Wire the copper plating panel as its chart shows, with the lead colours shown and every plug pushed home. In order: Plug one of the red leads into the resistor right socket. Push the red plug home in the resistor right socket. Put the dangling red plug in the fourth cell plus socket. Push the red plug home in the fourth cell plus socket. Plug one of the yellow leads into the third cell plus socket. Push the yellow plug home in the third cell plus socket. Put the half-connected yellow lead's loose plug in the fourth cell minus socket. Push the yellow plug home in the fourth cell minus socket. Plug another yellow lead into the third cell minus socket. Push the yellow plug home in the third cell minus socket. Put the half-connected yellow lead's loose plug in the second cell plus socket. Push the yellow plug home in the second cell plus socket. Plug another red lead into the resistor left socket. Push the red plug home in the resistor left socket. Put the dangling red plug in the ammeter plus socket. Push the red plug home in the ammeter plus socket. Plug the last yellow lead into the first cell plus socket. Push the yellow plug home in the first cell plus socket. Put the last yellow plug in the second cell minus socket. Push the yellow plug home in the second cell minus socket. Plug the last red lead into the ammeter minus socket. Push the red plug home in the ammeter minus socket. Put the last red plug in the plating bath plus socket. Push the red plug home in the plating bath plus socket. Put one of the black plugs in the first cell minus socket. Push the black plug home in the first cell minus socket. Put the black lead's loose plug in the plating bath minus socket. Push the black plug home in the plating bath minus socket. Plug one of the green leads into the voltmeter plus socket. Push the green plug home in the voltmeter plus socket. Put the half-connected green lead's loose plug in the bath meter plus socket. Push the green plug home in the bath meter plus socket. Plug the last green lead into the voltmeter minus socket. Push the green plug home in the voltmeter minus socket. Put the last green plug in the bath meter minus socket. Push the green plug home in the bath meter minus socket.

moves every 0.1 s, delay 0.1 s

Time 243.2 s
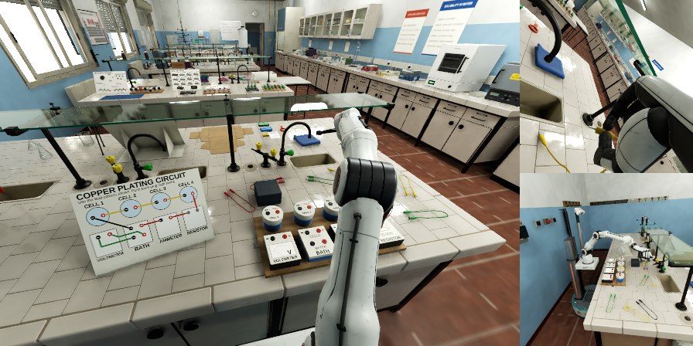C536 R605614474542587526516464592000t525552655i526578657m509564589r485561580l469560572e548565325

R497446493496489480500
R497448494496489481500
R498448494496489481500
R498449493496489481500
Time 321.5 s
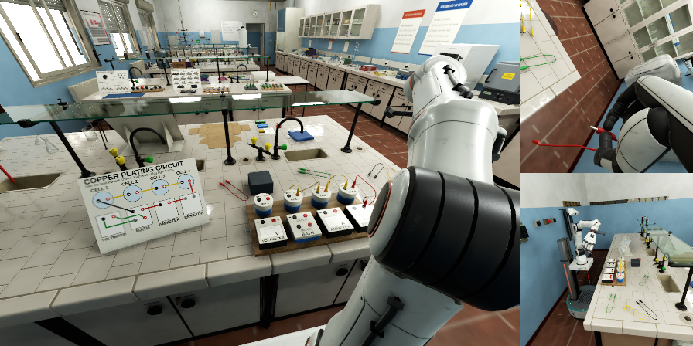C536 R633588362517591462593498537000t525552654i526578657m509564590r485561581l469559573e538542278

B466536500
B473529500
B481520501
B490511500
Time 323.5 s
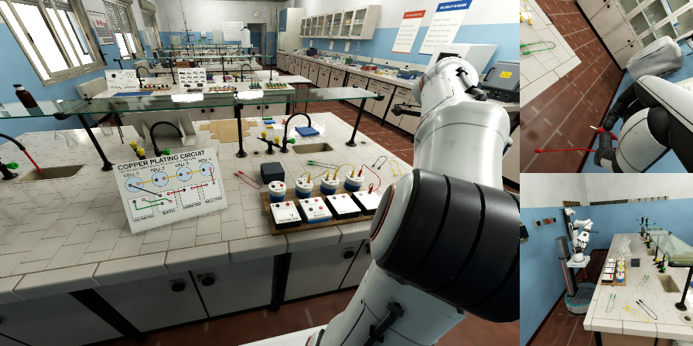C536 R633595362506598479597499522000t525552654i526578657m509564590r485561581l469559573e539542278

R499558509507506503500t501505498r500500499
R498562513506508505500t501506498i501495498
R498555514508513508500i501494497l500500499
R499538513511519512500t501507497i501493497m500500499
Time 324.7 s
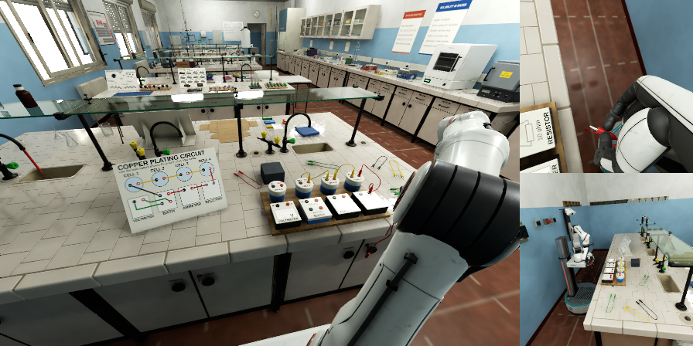C536 R629629381459581543558559444000t525552655i526578657m509564589r486561580l468559572e559550295

R496506511507528520500
R495506511505528521500
R495506512504528521500
R495506512504526521500
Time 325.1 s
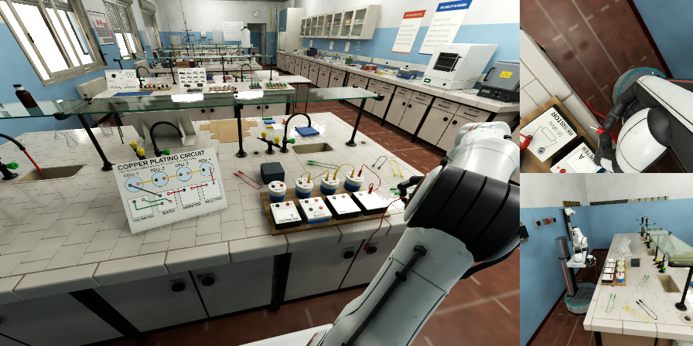C536 R628631387460566564516573434000t525552655i526578657m509564589r486561580l468559572e567554298

R495505512504526522500
R495506512503526523500
R494506513502525523500
R493506513502524524500
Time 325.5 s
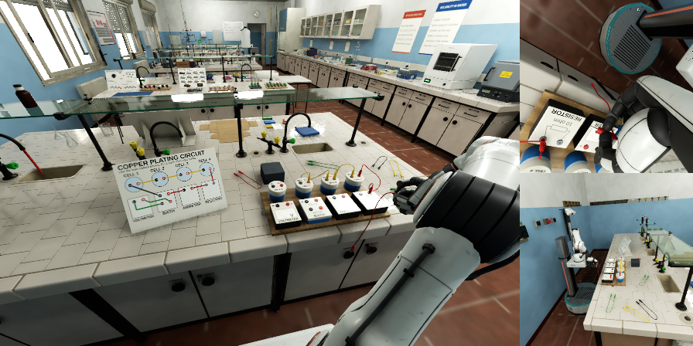C536 R626634395472551582459570442000t525552655i526578657m509564589r486561580l468559572e572558299

R493505513502523525500
R494505513502523525500
R493505514502522526500
R493505515502521527500
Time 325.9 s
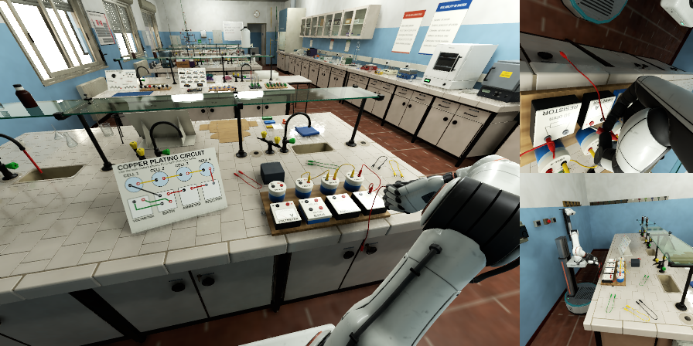C536 R625636401484543589422551462000t525552655i526578657m509564589r486561580l468559572e577560299

R494504515502520527500
R493503518502520526500
R492503524501519524500
R490501536500517516500
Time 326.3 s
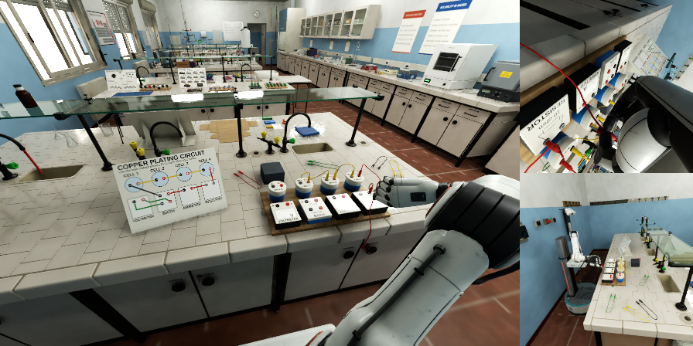C536 R623637410497538592401514491000t525552655i526578657m509564589r486561580l468559572e579563301

R489502544498515507500
R488509540497511501500
R491518529498507498500
R495522517500504498500
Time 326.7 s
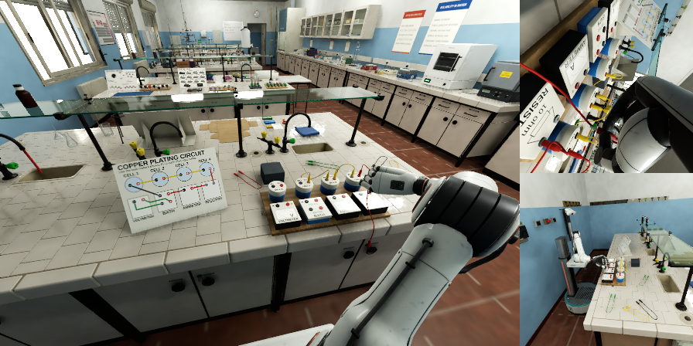C536 R620642428511543589401503511000t525552655i526578657m509564589r486561580l468559572e576564307

R496521508500502498500
R497513502
hold
hold
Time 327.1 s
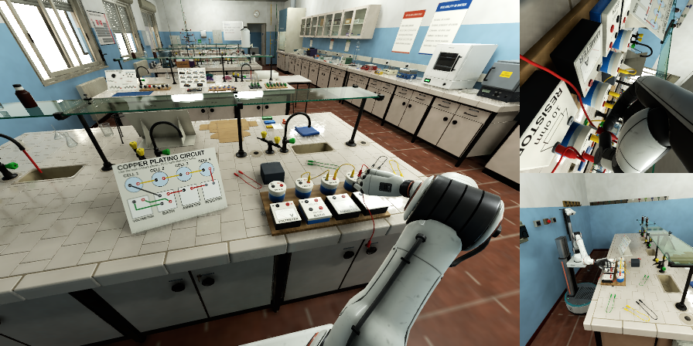C536 R620648430513543589401504513000t525552655i526578657m509564589r486561580l468559572e576566309

Rt501506498i501494497r500501499
Rt501503499i501496498
Rm500500501
R498499499r500500501l501500501
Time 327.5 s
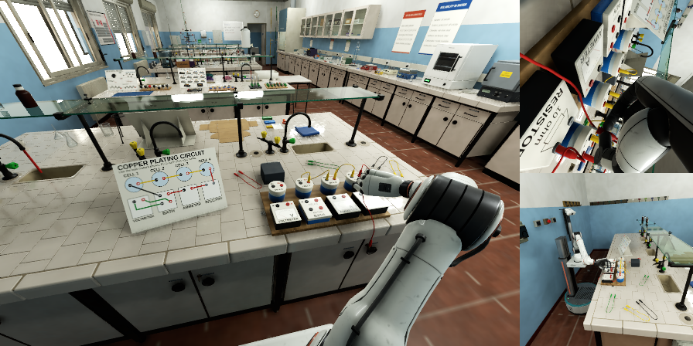C536 R619648430514543589401505513000t525552655i526578657m509564589r486561579l468560572e576565309

Rt501504498
hold
hold
hold
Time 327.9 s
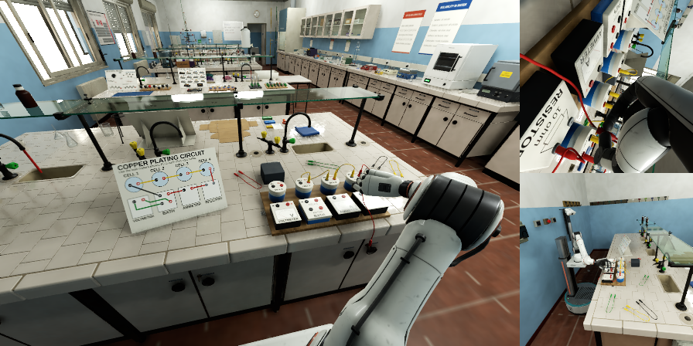C536 R619648430514543589401505513000t525552655i526578657m509564590r486561580l469560573e576565309

hold
hold
hold
hold
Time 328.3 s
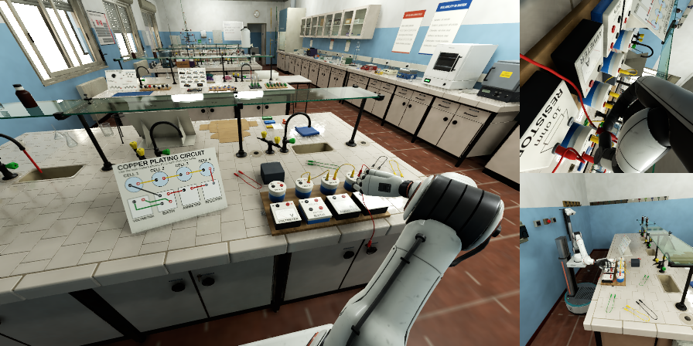C536 R619648430513543589401505513000t525552655i526578657m509564590r486561580l469560573e576565309

hold
hold
hold
hold
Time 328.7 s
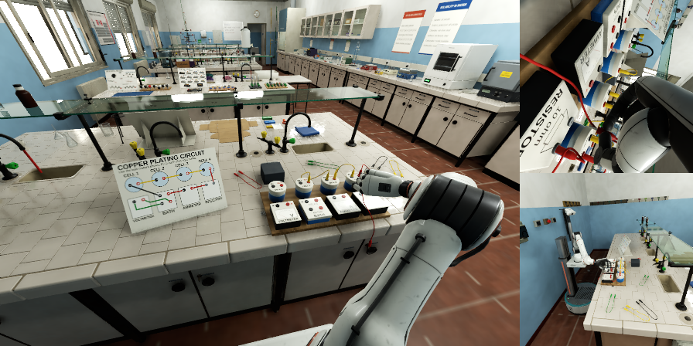C536 R619648430513543589401505513000t525552655i526578657m509564590r486561580l469560573e576565309

hold
hold
hold
R499499499501500500500
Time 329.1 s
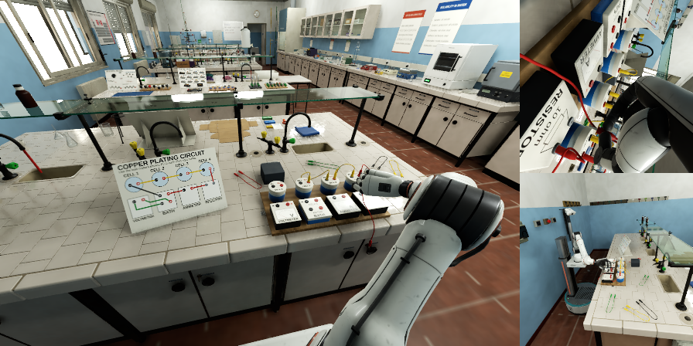C536 R619648430513543589401505513000t525552655i526578657m509564590r486561580l469560573e576565309

R499502499502500499500
R500504498503501499500
R501505498504501500500
R501505498504500500500
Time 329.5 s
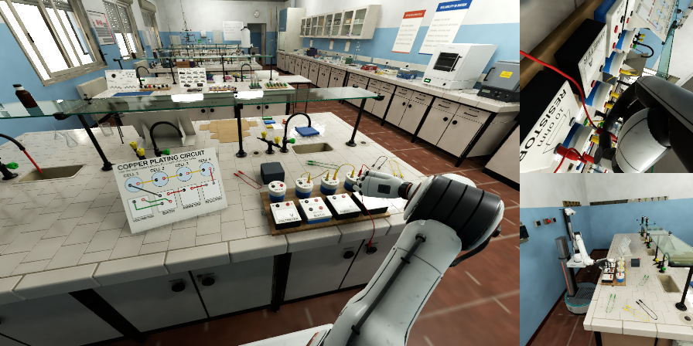C536 R619650430514540590401505514000t525552655i526578657m509564590r486561580l469560573e577566309

R500505499503500499500
R500504499503500499500
R499505499503500499500
R500505498503500500500
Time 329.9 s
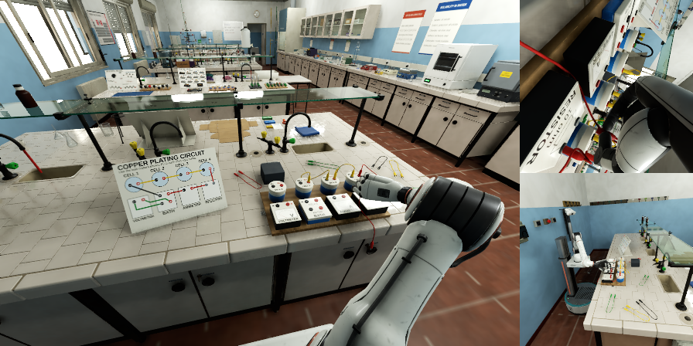C536 R620652430515535592401505514000t525552655i526578657m509564590r486561580l469560573e578567309

R500504498503500500500
R499504499
R498504500
R499504499
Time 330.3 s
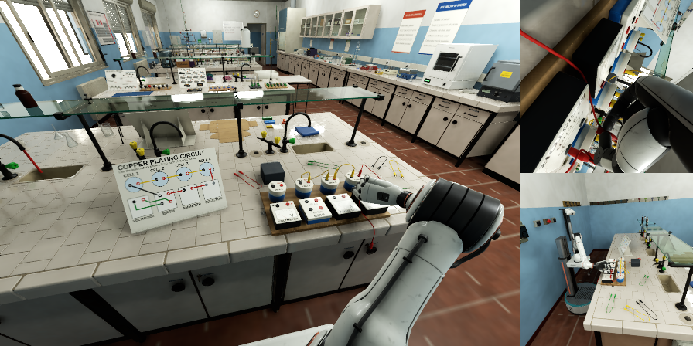C536 R620654430515533593401505514000t525552655i526578657m509564590r486561580l469560573e579569310

R499504499
R499504499
R499504499
R499503499
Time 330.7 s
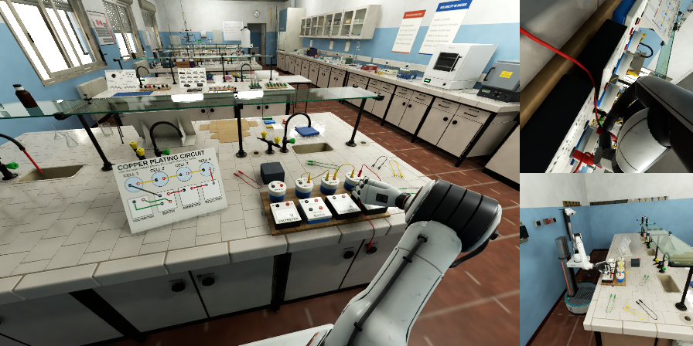C536 R620657430515533593401505514000t525552655i526578657m509564590r486561580l469560573e580570311

R499502499
R499502499t500505498i501495498m500500501
R499503499i501494497
R499499499t501507497i501493496m500500499r499500499
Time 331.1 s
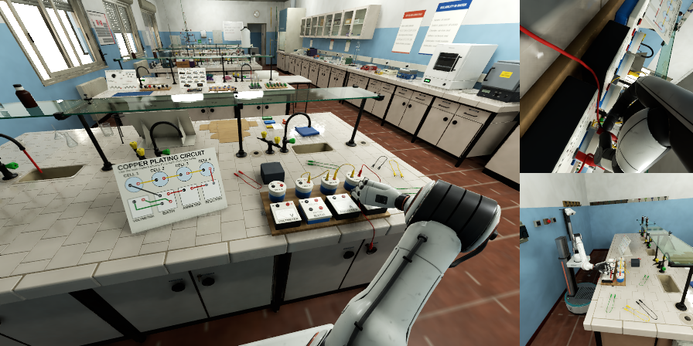C536 R620658430515533593401505514000t524552655i526578657m509564590r486561580l469560573e580570311

hold
Rl500500499
hold
hold
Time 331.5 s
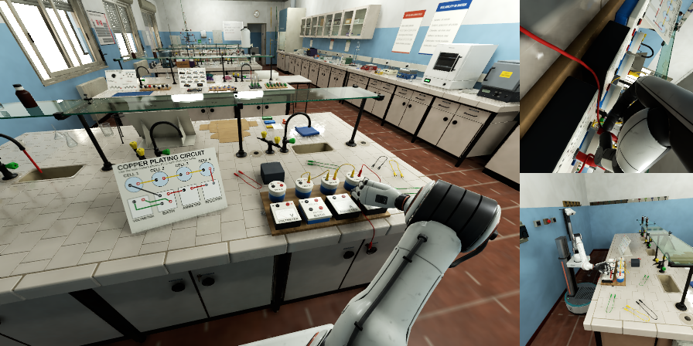C536 R620657430515533593401505514000t524552655i526578657m509564589r485561580l468560572e580570311

hold
Rt501504498i501495498
hold
Rm500500501l501500501
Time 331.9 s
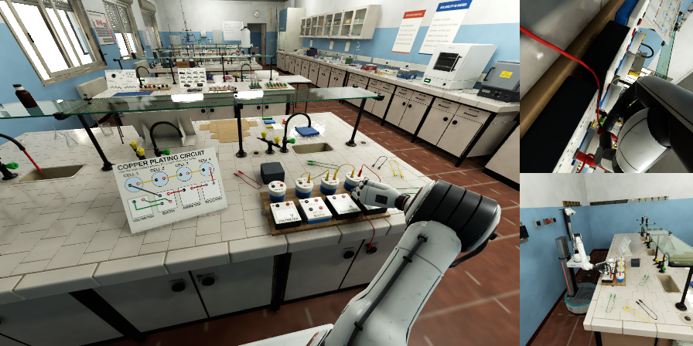C536 R620657430515533593401505514000t524552655i526577657m509564589r485561580l468560572e580570311

Rt501505498
hold
hold
R499497499
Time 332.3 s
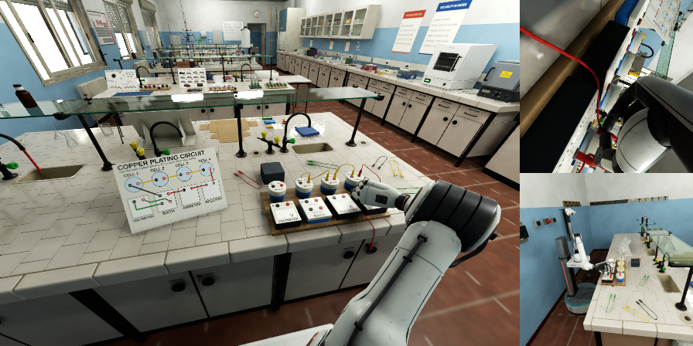C536 R620657430515533593401505514000t524552655i526577657m509564590r485561580l468560573e580570311

R499495499
hold
hold
hold
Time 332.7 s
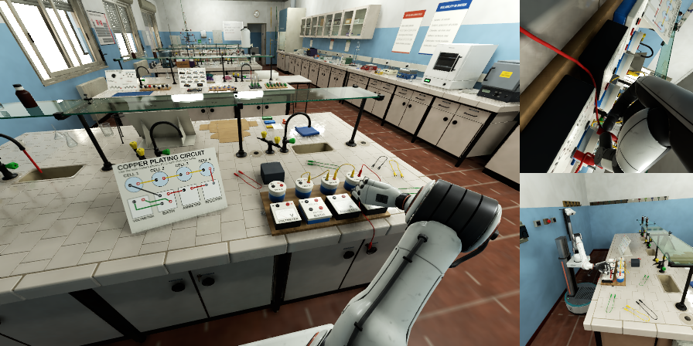C536 R620656430515533593401505514000t524552655i526577657m509564590r485561580l468560573e580569310

hold
hold
hold
hold
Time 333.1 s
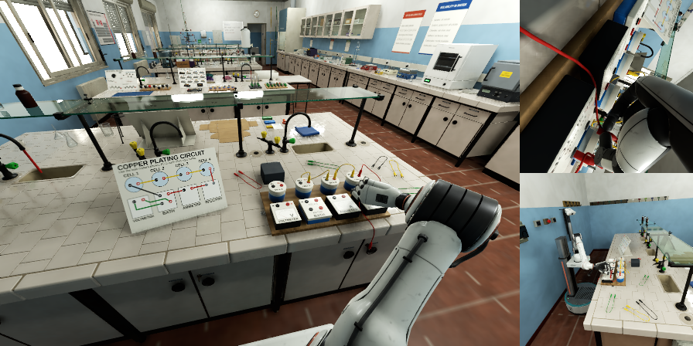C536 R620657430515533593401505514000t524552655i526577657m509564590r485561580l468560573e580569310

hold
hold
hold
hold
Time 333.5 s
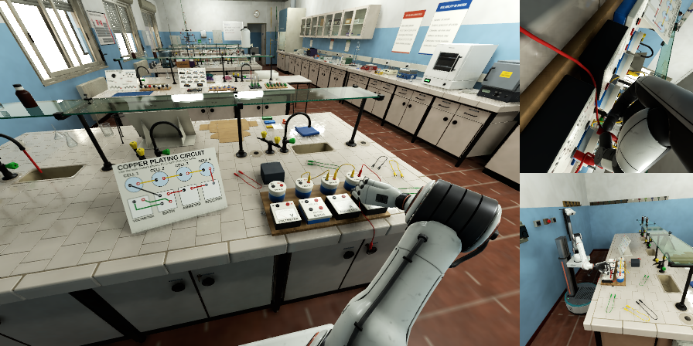C536 R620657430515533593401505514000t524552655i526577657m509564590r485561580l468560573e580569310

hold
hold
hold
hold
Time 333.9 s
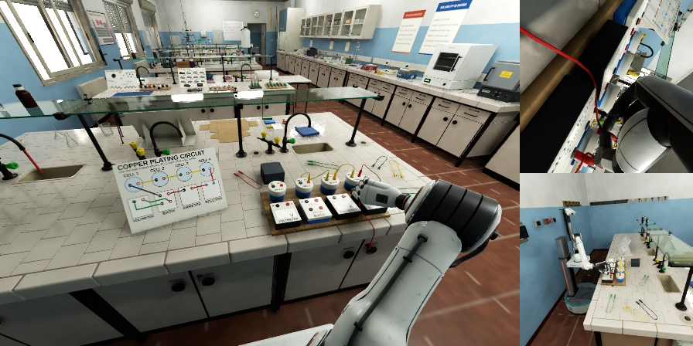C536 R620657430515533593401505514000t524552655i526577657m509564590r485561580l468560573e580569310

hold
hold
hold
R500499498
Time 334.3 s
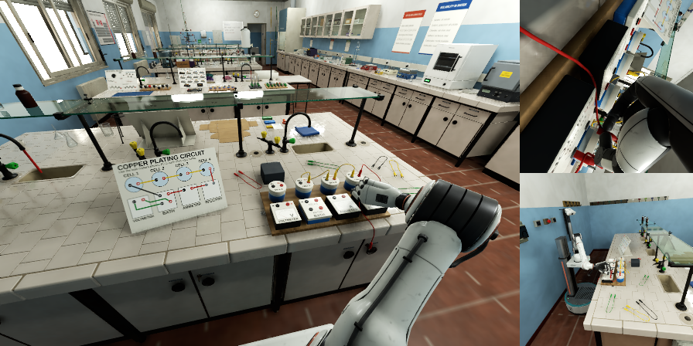C536 R620657430515533593401505514000t524552655i526577657m509564590r485561580l468560573e580569310

R500500497
R500502497
R499503499
R499502499
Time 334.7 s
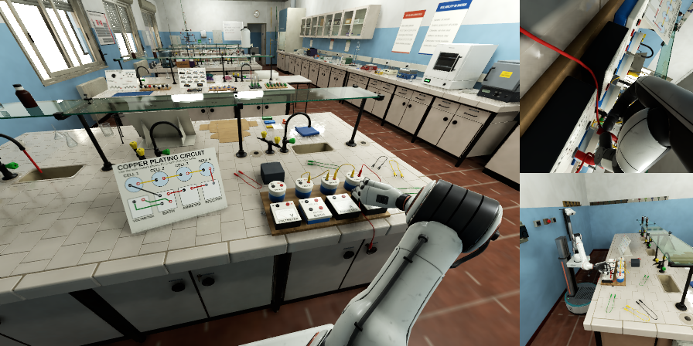C536 R621657429515533593401505514000t524552655i526577657m509564590r485561580l468560573e580570310

R499502498
R499503498t501506498i501494497
R499499500t502507497
Ri501493496m500500499l501500500
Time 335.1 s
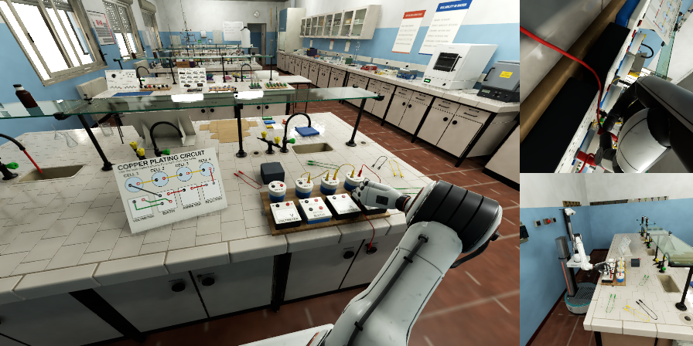C536 R621658429515533593401505514000t523552655i526577657m509564590r485561580l468560573e580570311

hold
hold
hold
hold
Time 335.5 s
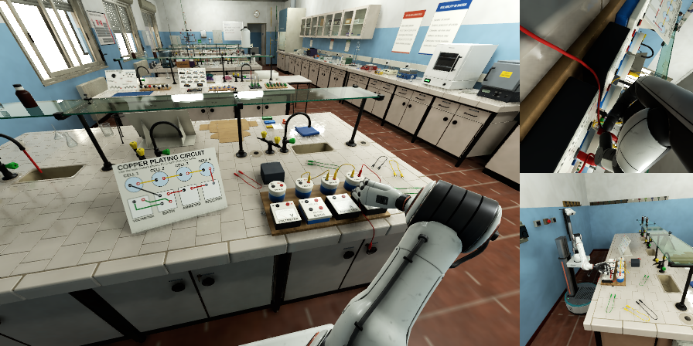C536 R621658429515533593401505514000t524552655i526577657m509564589r485561580l469560573e580570310

Rt501505498i501495498l500500499
Rl501500500
Rm500500501
R499497499
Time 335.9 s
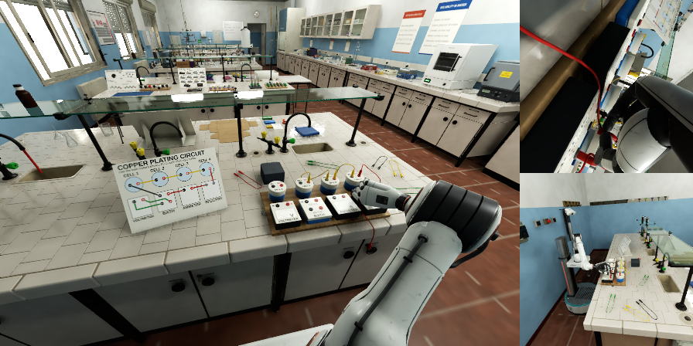C536 R621658429515533593401505514000t524552655i526577657m509564589r485561580l469560572e580570311

R499496499
hold
hold
hold
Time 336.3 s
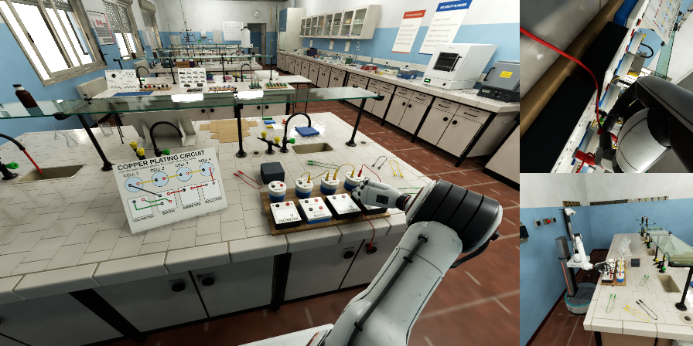C536 R620657429515533593401505514000t524552655i526577657m509564590r485561580l469560572e580569310

R499498501
R498499502
R497500502
R498502501
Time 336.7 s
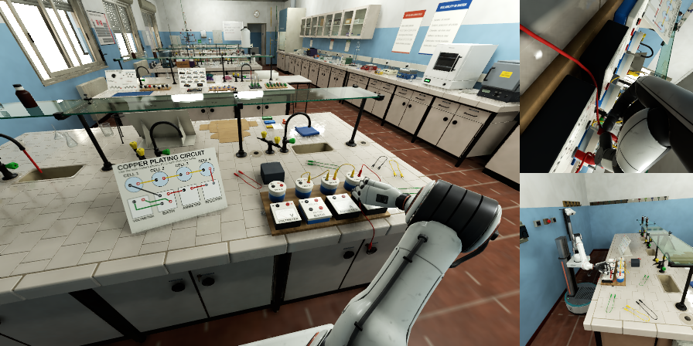C536 R620657430515533593401505514000t524552655i526577657m509564590r485561580l469560572e580570311

R499502499
R499502499
R499502499
R499502499
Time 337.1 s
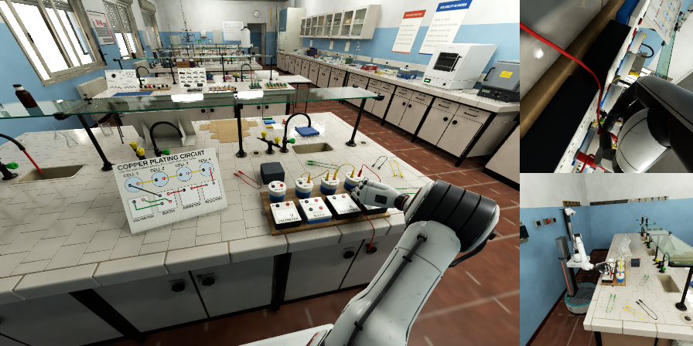C536 R620658430515533593401505514000t524552655i526577657m509564590r485561580l469560572e580570311

R500502499
R500502499t501506498i501494497
R499502499t501507497i501493496
Rt502508497i502492496
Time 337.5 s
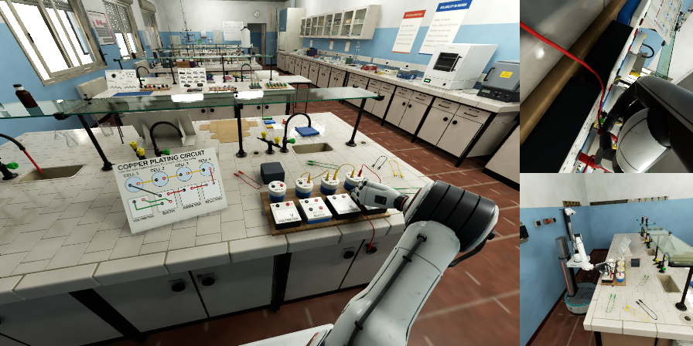C536 R620659430515533593401504514000t523552655i526577657m509564590r485561580l469560572e581571311

R500499499t502509496i502491495m500500499
hold
R500499499
hold
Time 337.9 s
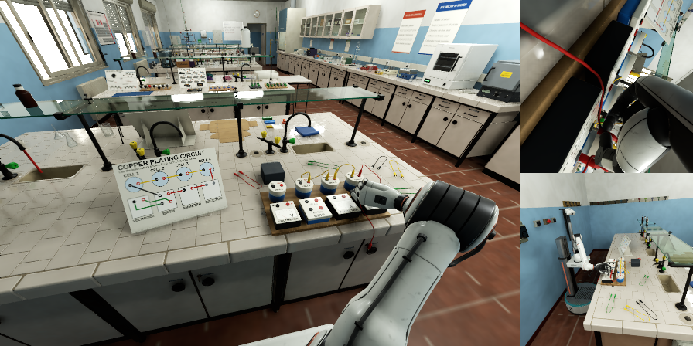C536 R620659430515533593401504514000t524552655i526577658m509564589r485561580l469560572e581571311

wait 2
Rt502510495i502490494
R499501499
R500502499
R500504498
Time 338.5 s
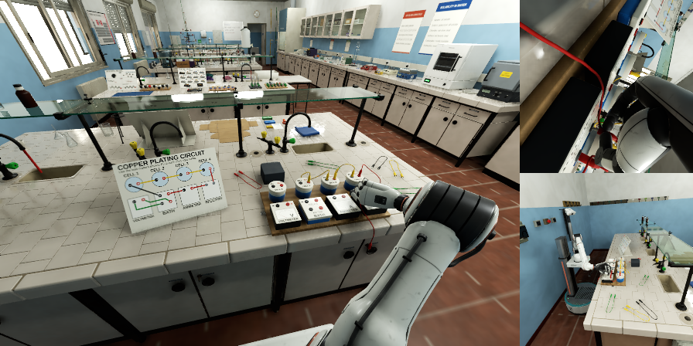C536 R620659430515533593401504514000t524552655i527577657m509564589r485561580l469560572e581571311

R500506498
R500508499
hold
R499504499
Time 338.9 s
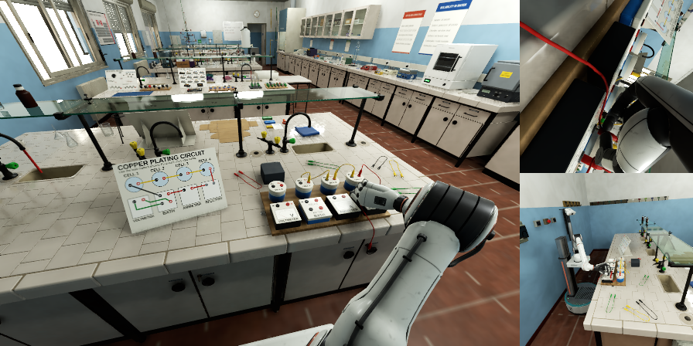C536 R620661430515533593401504514000t523553655i527578658m509564589r485561580l469560572e581571312

hold
hold
hold
hold
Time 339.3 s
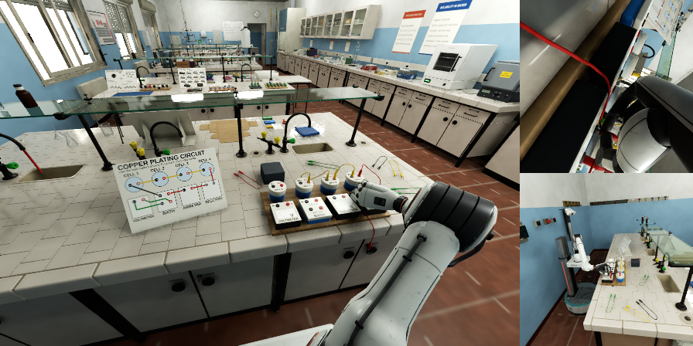C536 R620661430515533593401504514000t523553655i527578657m509564589r485561580l469560572e581571312

hold
Ri501491495m500500501
R500501499t502505498i500496497m500499506r500499502l502497503
R500500499t502499499i499503498m499501510r501497509l502497508
R499498500t502497500i500506499m499499514r501497512l501498507
R499490500t501496501i499506500l500499505
